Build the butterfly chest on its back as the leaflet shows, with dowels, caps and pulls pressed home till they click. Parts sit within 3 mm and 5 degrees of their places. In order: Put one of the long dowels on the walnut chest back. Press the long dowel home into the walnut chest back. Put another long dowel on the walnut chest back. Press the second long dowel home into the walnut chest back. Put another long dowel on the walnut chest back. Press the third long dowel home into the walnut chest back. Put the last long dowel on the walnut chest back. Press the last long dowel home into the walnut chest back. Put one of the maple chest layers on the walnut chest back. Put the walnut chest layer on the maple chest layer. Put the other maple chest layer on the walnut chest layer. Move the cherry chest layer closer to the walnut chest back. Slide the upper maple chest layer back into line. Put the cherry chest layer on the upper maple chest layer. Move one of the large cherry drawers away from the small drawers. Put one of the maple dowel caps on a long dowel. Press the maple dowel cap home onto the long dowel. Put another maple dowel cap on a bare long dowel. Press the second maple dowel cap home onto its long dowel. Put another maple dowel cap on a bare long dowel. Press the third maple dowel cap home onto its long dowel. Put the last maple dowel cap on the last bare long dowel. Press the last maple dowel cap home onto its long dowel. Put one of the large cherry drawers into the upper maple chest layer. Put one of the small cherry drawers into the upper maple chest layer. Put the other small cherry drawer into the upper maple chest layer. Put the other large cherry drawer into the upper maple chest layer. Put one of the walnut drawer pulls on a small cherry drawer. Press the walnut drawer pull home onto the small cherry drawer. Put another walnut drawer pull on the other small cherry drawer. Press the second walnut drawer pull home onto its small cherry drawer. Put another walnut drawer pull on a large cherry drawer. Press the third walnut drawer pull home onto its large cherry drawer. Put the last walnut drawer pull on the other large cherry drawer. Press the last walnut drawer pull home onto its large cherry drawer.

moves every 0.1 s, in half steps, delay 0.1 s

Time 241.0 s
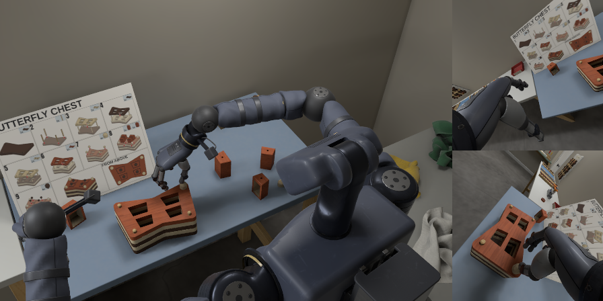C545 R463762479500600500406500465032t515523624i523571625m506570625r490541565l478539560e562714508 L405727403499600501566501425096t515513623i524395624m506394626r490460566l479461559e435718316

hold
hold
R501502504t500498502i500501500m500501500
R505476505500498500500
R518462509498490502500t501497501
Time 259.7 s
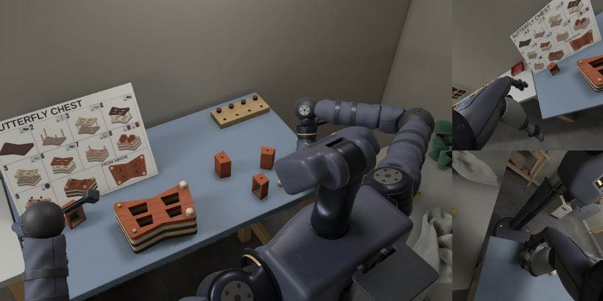C545 R566786505500600500510500400014t515532624i524561626m507560625r490541559l479540553e632727504 L405727404500600500566501425096t515513623i524395624m506394626r490460566l479461559e435718316

R493448495500508500500r499501499l500501499
R478436487500512500500i499494498r499501499l500501499
R456428477500518500500t501510497l500501499
R434434466500520500500r500501499
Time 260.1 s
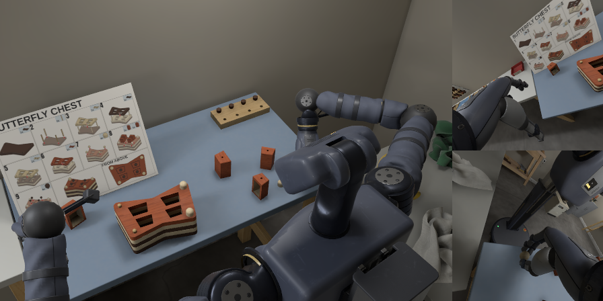C545 R563774504500600501503501400014t515532624i524561626m507560625r490542557l478541552e631724504 L405727404500600500566501425096t515513623i524395624m506394626r490460566l479461559e435718316

R416448459500522500500
R407464455500522500500m499495498r500501499e441488526
R405478451500522500500t501511497
R405486451500522500500i499494498
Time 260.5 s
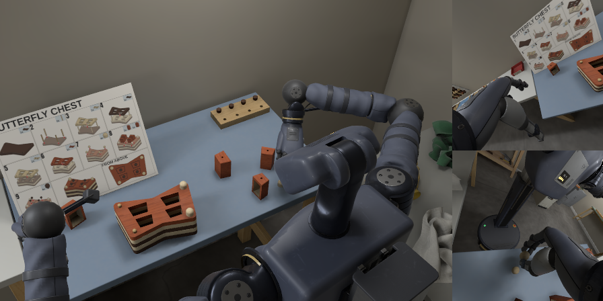C545 R545764495501600501487501401013t515532624i524561626m506560625r490543556l478542551e618722510 L405727404500600500566501425096t515513623i524395624m506394626r490460566l479461559e435718316

R403492451500522500500
R403492451500522500500
R403492451500522500500e423492513
R403492451500522502500e416490508
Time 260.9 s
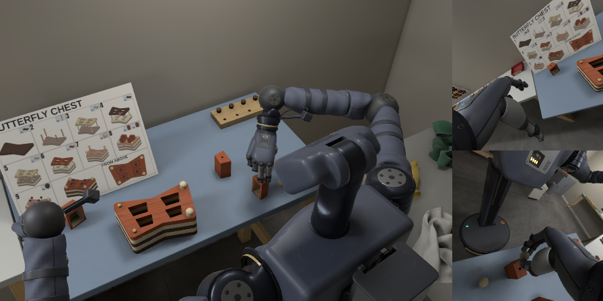C545 R524761484502600501471501404013t515532624i524561626m506560625r490543556l478542551e601722513 L405727404500600500566501425096t515513623i524395624m506394626r490460566l479461559e435718316

R403492451500520502500e415490504
R403492451498522500500e413494498
R401492452500522500500e414492494
R401492452500522502500e411484488
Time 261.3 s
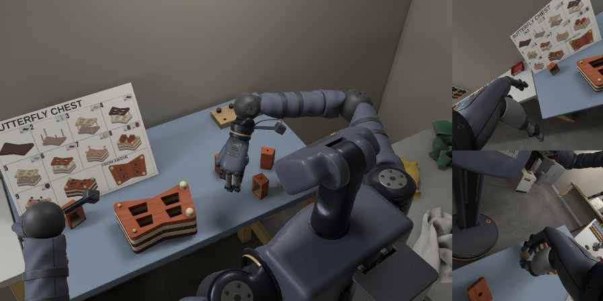C545 R503759473503600500456501410013t515532624i524561626m506560625r490543556l478542551e582720513 L405727404500600500566501425096t515513623i524395624m506394626r490460566l479461559e435717316

R403494451500522502500
R403492453500522500500
R403492453500522500500
R403492453500522502500e413480466
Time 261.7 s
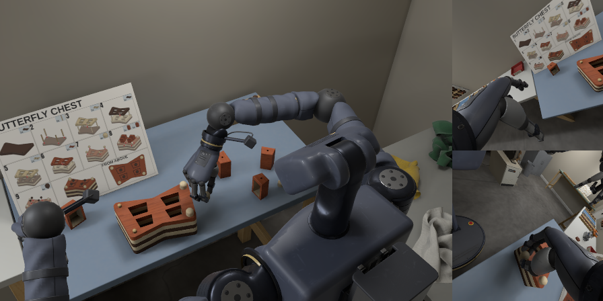C545 R482758463504600499442502418013t515532624i524561626m506560625r490543556l478542551e563717508 L405727404500600500566501425096t515513623i524395624m506394626r490460566l479461559e435718316

R401492452502522502500e418476461
R401494452502522502500e415482453
R401496452500522500500e418484447
R405500455500520500500e426486443
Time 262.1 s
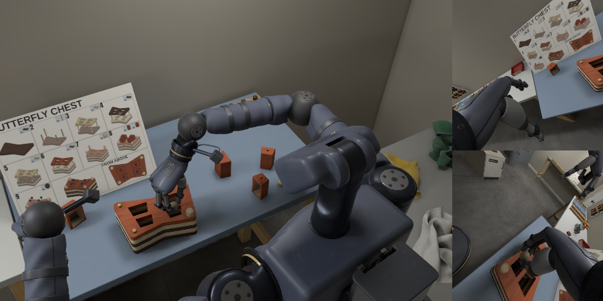C545 R460756452504600499430502429013t515532624i524561626m506560625r490543556l478542551e545713498 L405727404500600500566501425096t515513623i524395624m506394626r490460566l479461559e435718316

R410506458500520502500
R425514466500518502500
R445526477500514502500
R470526489502510502500
